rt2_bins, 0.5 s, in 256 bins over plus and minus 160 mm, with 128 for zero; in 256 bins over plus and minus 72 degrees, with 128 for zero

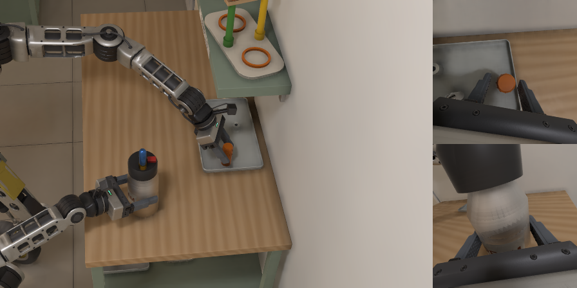R 543 81 78, 62 77 -17, 78 -63 0, 81. L 699 310 54, 53 7 -84, 14 -99 0, 52. Camera 998 -905 1475, -18 64 -74, 94 34 7

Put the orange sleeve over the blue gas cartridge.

0 128 128 128 128 128 128 90 128 128 128 128 128 128 203
